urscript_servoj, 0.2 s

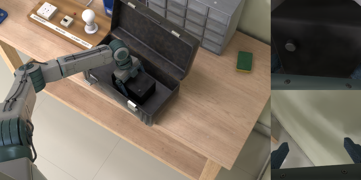R joints 25 101 144 -100 72 46, 430 -376 526, 68 -4 -73, 13 -98 17, 110. L joints 1 53 76 73 -74 -68, 486 592 51, 21 -29 -94, 80 60 0, 110. Torso joints 932. Camera 364 -210 1564, 7 45 -89, 98 -22 -3
servoj([0.4336, 1.7599, 2.5097, -1.7509, 1.2639, 0.7951]) # right
rq_move(0) # right
servoj([0.0187, 0.9219, 1.3298, 1.2715, -1.2973, -1.1863]) # left
rq_move(0) # left
set_torso([0.932])

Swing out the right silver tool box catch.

servoj([0.4416, 1.7477, 2.5103, -1.7510, 1.2777, 0.7916]) # right
servoj([-0.0141, 1.0124, 1.4284, 1.3382, -1.3043, -1.1061]) # left
